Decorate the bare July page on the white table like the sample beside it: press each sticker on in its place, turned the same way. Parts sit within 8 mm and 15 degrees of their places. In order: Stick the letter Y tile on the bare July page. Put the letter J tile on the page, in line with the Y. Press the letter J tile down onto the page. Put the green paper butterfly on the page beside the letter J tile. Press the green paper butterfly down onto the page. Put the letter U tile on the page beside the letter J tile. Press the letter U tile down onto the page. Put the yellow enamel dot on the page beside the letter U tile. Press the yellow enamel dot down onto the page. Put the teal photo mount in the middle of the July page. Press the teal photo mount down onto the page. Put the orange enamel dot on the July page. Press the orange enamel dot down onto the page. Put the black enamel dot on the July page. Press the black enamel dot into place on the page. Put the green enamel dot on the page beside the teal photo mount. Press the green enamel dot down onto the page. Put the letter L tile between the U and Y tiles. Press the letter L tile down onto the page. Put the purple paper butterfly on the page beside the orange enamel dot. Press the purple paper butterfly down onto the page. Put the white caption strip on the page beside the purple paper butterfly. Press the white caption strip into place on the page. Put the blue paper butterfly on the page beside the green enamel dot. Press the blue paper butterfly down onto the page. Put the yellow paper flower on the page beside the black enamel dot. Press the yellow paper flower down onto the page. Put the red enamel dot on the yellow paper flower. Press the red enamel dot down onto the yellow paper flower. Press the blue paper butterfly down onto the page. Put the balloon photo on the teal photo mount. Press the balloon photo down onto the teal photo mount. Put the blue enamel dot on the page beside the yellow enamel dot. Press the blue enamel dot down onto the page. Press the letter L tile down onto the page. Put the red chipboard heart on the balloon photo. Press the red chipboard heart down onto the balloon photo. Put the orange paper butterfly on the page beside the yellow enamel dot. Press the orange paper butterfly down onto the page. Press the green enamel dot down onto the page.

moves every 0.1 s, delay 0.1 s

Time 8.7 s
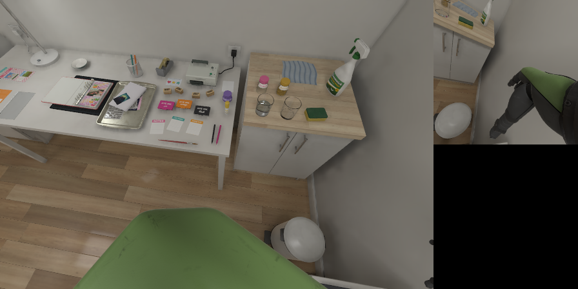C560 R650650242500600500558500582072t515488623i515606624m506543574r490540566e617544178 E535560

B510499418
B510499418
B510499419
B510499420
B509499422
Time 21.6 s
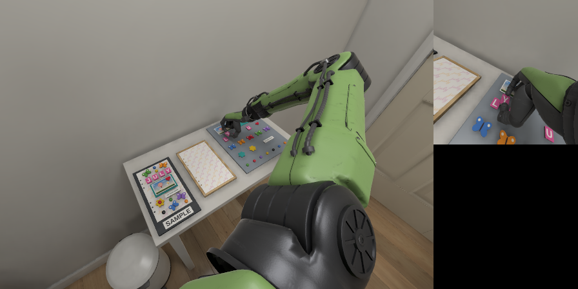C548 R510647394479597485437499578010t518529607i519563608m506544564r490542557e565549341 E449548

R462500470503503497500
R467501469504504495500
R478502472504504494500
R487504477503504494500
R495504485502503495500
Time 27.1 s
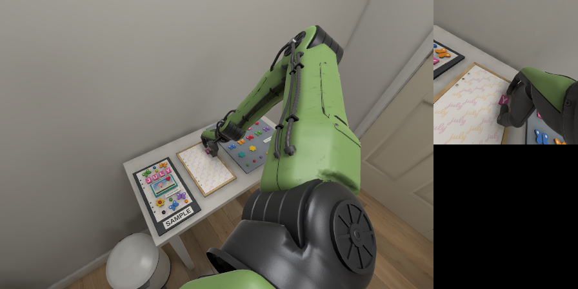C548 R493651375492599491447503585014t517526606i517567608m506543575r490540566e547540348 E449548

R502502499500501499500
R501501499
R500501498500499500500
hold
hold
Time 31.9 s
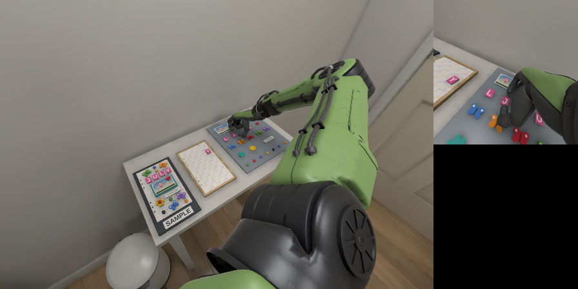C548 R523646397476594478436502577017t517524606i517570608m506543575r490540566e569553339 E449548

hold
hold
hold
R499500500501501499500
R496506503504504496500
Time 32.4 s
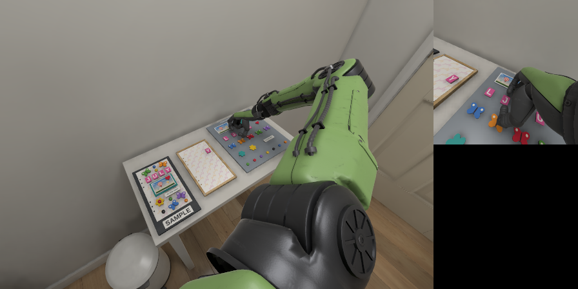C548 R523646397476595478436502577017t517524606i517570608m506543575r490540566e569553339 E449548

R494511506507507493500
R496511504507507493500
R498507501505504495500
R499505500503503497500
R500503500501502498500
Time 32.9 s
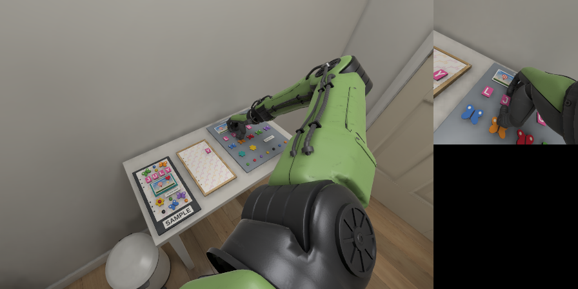C548 R521651399484598490444500583017t517524606i517570608m506543575r490540566e567552340 E449548

hold
hold
R500500500501500500500t500504500i500496500
Rt500505500i500495500
R500500499500500500500i500495500
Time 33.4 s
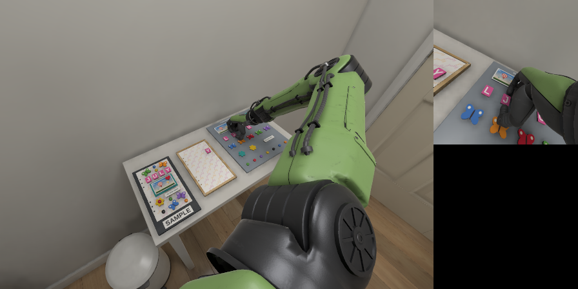C548 R521651399485598491445500583013t517527607i517567608m506543575r490540566e567552340 E449548

Ri500495500
Ri501495500
Rt500502500i500500499
Rt500500499i500498499r500500499
Rt501503498i501495498m500500497r500500497
R500500500t501501499i501495499
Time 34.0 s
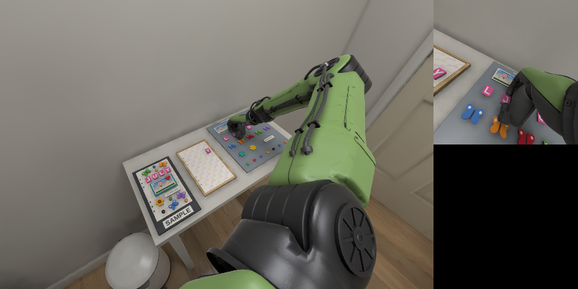C548 R521651399485598490445500583010t517529606i518564608m506543574r490540566e567552340 E449548

R500498500499499501500t501503499i501494498m500500497r500500497
R500496500498498502500t500504499m500500497r500500497
R500491501496496504500t500505498i501493497m500500497
R500487500495495506500t500506497i501492497m500500497r500501497
R500490500496496504500t500507497m500500497
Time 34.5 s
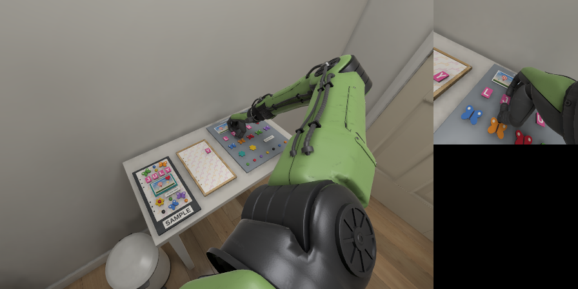C548 R521648399480597484440501580010t518529607i518563608m506543569r490541561e567552340 E449548

hold
R500499500500500500500t500509496i502491496m500500497r500501498
hold
R499500499
R493497497500499502500i501490495m500501498r500501498
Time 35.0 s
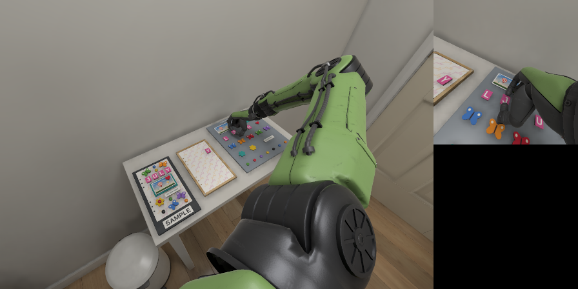C548 R521647399479596482439501579009t518529607i518563608m506543565r490542558e567552340 E449548

R485495494500498504500
R475495488499497504500
R467496482498498503500
R461496477498499502500
R458496474498500501500
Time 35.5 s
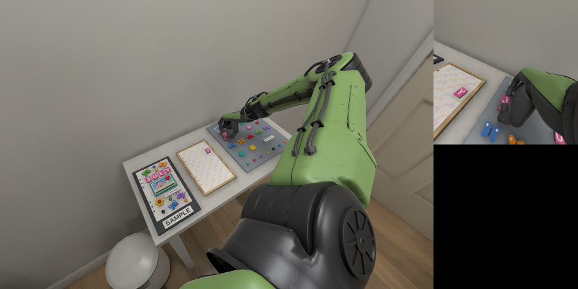C548 R509645393475595480437499577010t518529607i518563608m506544563r490543556e566551340 E449548

R457495471499501499500
R458495469500502498500
R460493467502502497500
R463491467503503496500
R467490468504504496500
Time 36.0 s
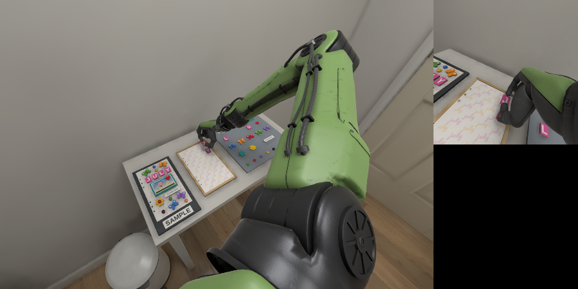C548 R486642377477596481439501579010t518529607i518563608m506544563r490543556e557542344 E449548

R473491470505503496500
R481494477505503496500
R489497485504502497500
R495498493
hold
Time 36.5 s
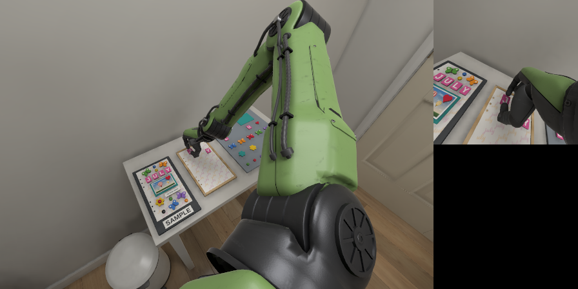C548 R476638365484598490443499582010t518529607i518563608m506544563r490543556e539531348 E449548

R500500500500500500500
hold
R500500500
hold
hold
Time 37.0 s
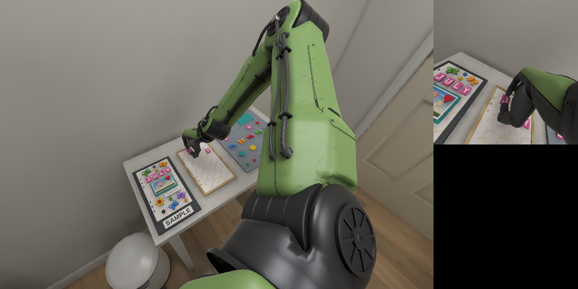C548 R476638365484598490443499582010t518529607i518563608m506544563r490543556e539531348 E449548

R500505500e499505500
R499513500e499513500
R499520500e498519500
R500521500e499521500
R500517500e500517500
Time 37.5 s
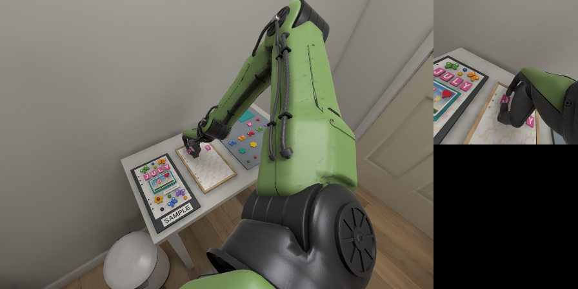C548 R476639365484598490443499582010t518529607i518563608m506544563r490543556e539530348 E449548

Re500509500
hold
hold
Rt500509495i502490496
hold
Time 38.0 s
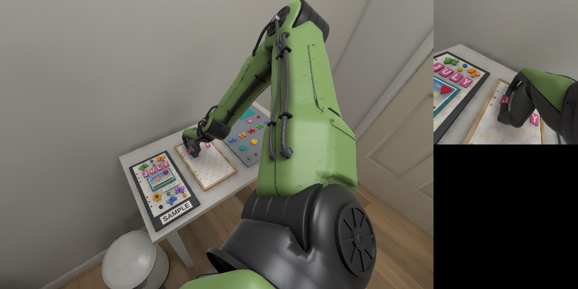C548 R476638365484598490443499582010t518529607i518563608m506544563r490543556e539531348 E449548

R500501500
R500503500500501499500
R499505500500501498500
R499505500499501498500
R499504501t499507497i501492496
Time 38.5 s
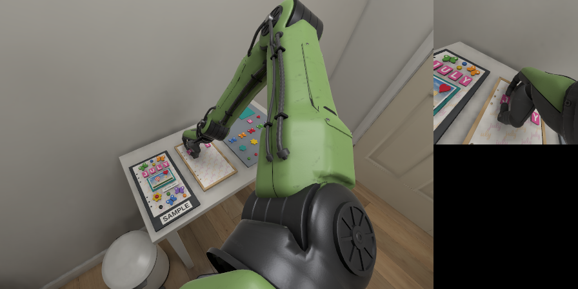C548 R476640365486598490444501583010t518529607i518563609m506544563r490543556e535531348 E449548

R500502500500500499500t500503499i501497499
Rt500499500i500501500
Rt501498500i500502500
R500500500t500496501i499504500
Rt500497500i499505500m500499504r500499503
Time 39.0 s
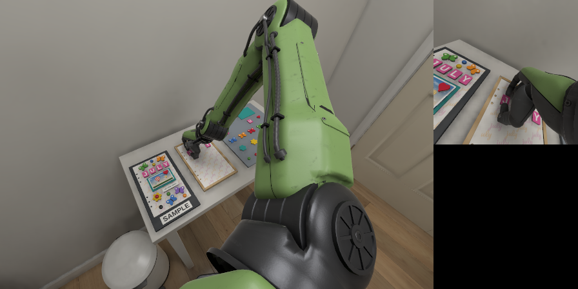C548 R476641365487599490444501583012t518528607i518565609m506544563r490543556e534530348 E449548

Ri499503499m500499507r500499505
Rm500499507r500499505
Ri500500499m500500506r500499505
R500498500500500501500m500500504r500499505
R501496499501499502500t500501499i500499499m500501503r500499504
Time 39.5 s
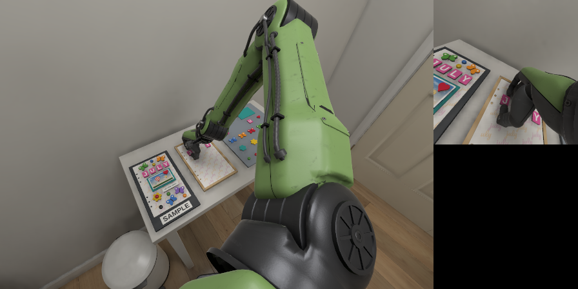C548 R476641365487599490444501583015t517525607i517568608m506543572r490541563e534530348 E449548

R506496493503493501500t500504499i501497499m500500501r500499502
R511497488505488500500t500502500i500498500m500500501
R508499490504490500500t500502499i500498499m499500500
R503501496t499500500i500500501m500500501
Rt500501500i500498500m500500499
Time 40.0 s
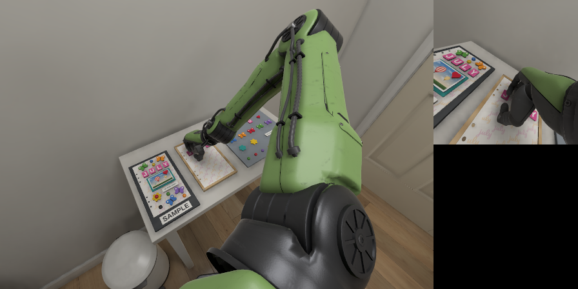C548 R478639361487599493434496575011t517528606i517566607m506543574r490540566e546535347 E449548

Rt500499501i500500501m501500500
R500500500500500500500
Ri500501500m500500501
hold
R500501500
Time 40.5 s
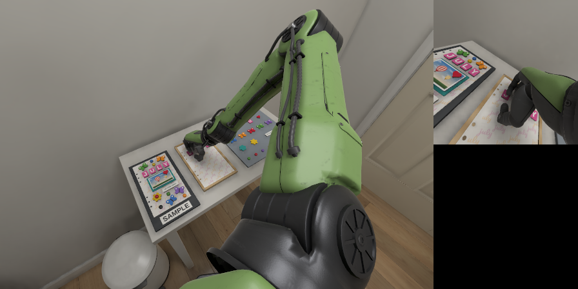C548 R479640361487599493434497575012t517528607i518566608m507543574r490540566e546535347 E449548

R500502499499500499500
R500503499
R500503500499500499500
R499502500499500499500
hold
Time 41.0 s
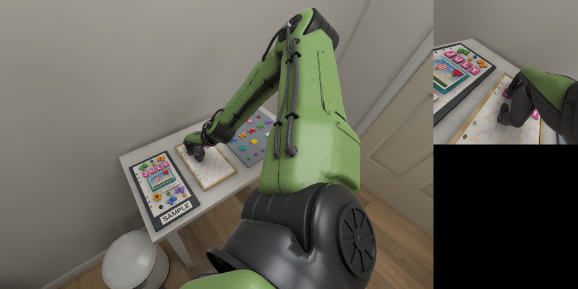C548 R479641361489599491434499575012t517528607i518566607m506543574r490540566e545534347 E449548

hold
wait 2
R500500500
R500499500501500501500
R500500500500500500500
R500501500
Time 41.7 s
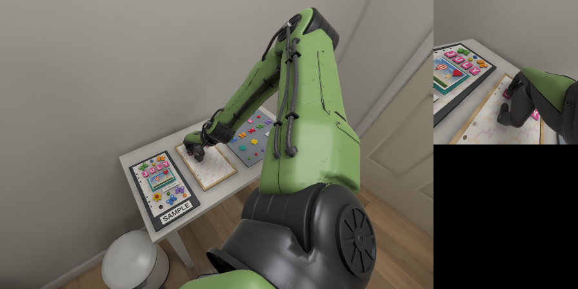C548 R479640361488599492434498575012t517528607i518566608m506543574r490540566e545534347 E449548

R500501500
hold
hold
R500499500500500500500
R500497500501500501500i499500501
hold
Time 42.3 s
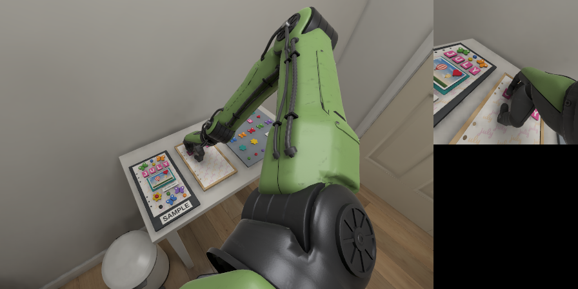C548 R479640361488599492434498575012t517528607i518566608m506543574r490540566e545534347 E449548

hold
R500501499499500499500
R500503500499500498500
hold
hold
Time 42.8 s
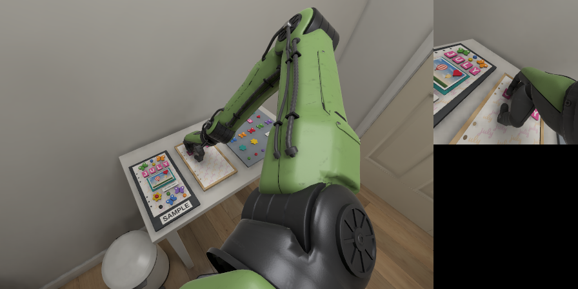C548 R479640361489599492434499575012t517528607i517565607m506543574r490540566e544534347 E449548

R501498499500500501500
R501496499501500502500
hold
R499498501t500499500i500502500
R493499507499501498500
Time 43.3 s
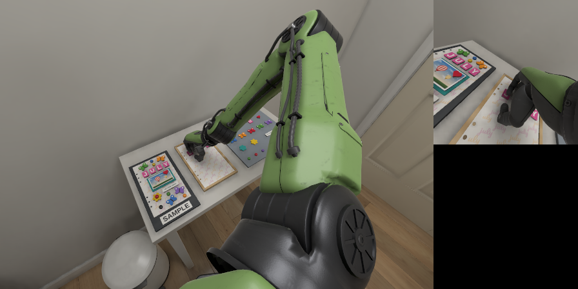C548 R479640361487599493434497575012t517528607i517566608m506543574r490540566e546535347 E449548

R487500512498502496500
R489503509498501496500
R496505502499501497500
R501504499
hold
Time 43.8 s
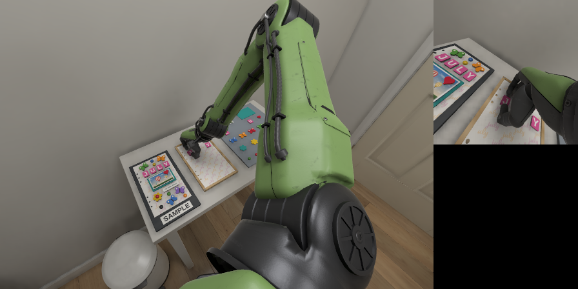C548 R476641364492599490435502576014t517527607i517568608m506543574r490540566e533530348 E449548

R501501499
R501501498
hold
hold
hold
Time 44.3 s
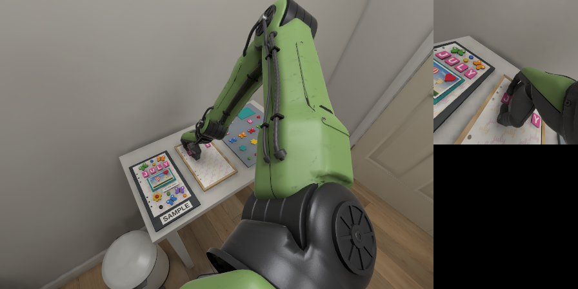C548 R476641364492599490435502576014t517527607i517568608m506543574r490540566e533530348 E449548

R499500501
R498500501500500500500i500499499
R498500501
hold
R501500499
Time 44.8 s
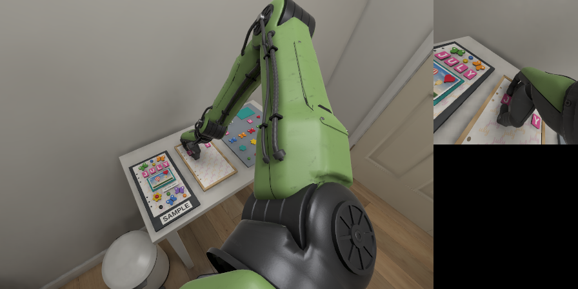C548 R476641364493599490436503576014t517526607i517567607m506543574r490540566e532530348 E449548

R502500498
hold
hold
hold
R499499501i500500501
R498499501
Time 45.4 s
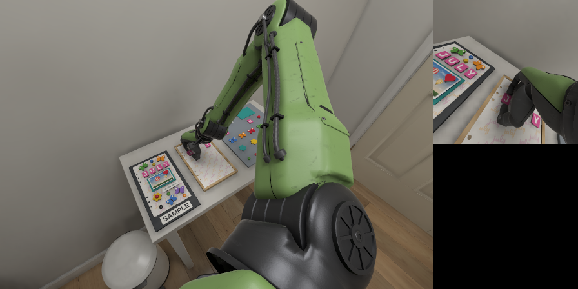C548 R476641364492599490436502576014t517526607i517568607m506543574r490540566e533530348 E449548

R499497501500500501500
R499496501501499501500
R500495500502499501500
R500495499502499502500
R500494500501499502500
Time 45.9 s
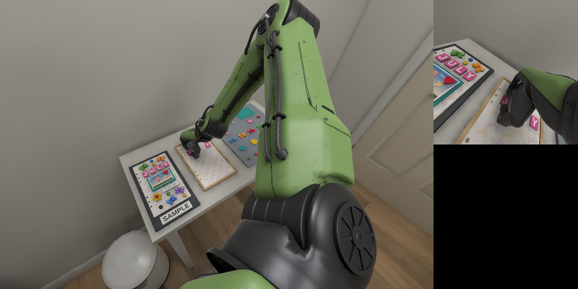C548 R475640364491599492435500576014t517526607i517568608m506543574r490540566e536530348 E449548

R500494500501499503500
hold
R500499500
hold
hold
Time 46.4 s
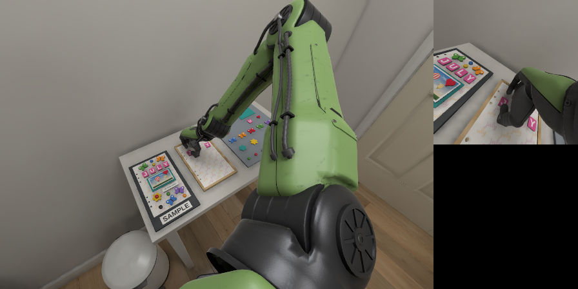C548 R475638364488599493434497575014t517526607i517568608m506543574r490540566e540531347 E449548

R500498500
R500491500e501492500
R500482500e501483500
R500476499e503479500
R501473499e506479499
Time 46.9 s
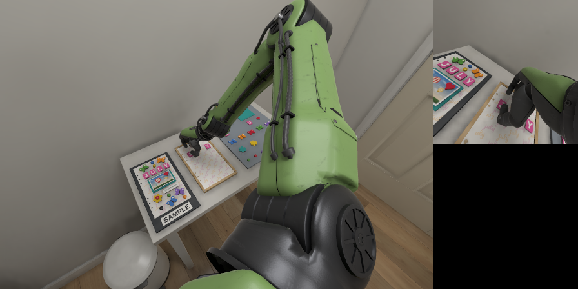C548 R475637364488599493434497575014t517526607i517568608m506543574r490540566e540531347 E449548

R501474500e505479499
R501478500e499478500
R500485500e495481501
Re496491501
hold
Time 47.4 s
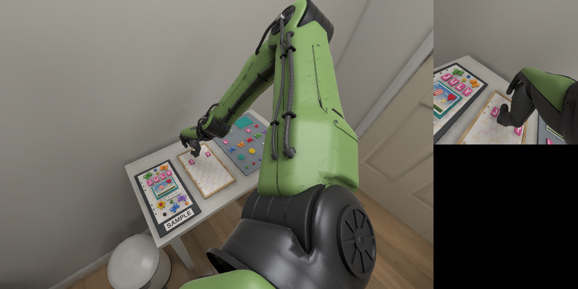C548 R475637365488599493434497575014t517526607i517568608m506543574r490540566e540531347 E449548

hold
R500500500
hold
R500499500499500500500
R503501504497499501500
